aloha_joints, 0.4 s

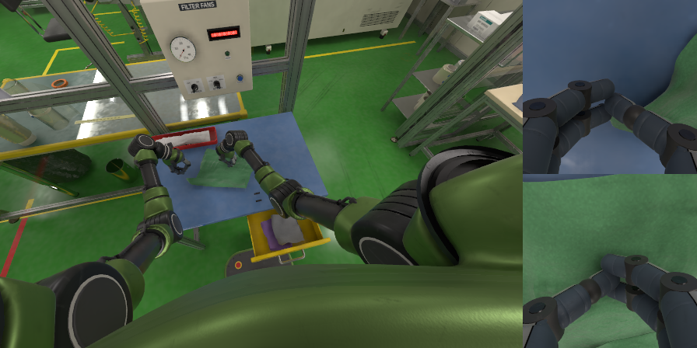R joints -21 27 62 30 -62 128, 623 38 819, 0 0 -100, -42 -91 1, 0, tips 0 -1 142, 12 2 145, -12 2 145. L joints 12 24 74 40 -101 91, 609 263 864, -1 0 -100, 9 -100 0, 0, tips 0 5 143, 12 -5 146, -12 -4 146. Torso joints 659. Base. Camera 97 -14 1646, 45 -11 -89, -23 -97 0
[0.211, 0.423, 1.300, 0.705, -1.767, 1.581, 0.00, 0.000, 0.005, 0.143, 0.012, -0.005, 0.146, -0.012, -0.004, 0.146, -0.364, 0.474, 1.088, 0.530, -1.087, 2.231, 0.00, 0.000, -0.001, 0.142, 0.012, 0.002, 0.145, -0.012, 0.002, 0.145, 0.659, 0.000, 0.000, 0.000]

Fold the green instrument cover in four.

[0.211, 0.424, 1.298, 0.705, -1.766, 1.581, 0.00, 0.000, 0.005, 0.143, 0.012, -0.004, 0.146, -0.012, -0.004, 0.146, -0.363, 0.476, 1.063, 0.536, -1.068, 2.219, 0.00, 0.000, 0.013, 0.134, 0.012, -0.010, 0.139, -0.012, -0.011, 0.139, 0.659, 0.000, 0.000, 0.000]
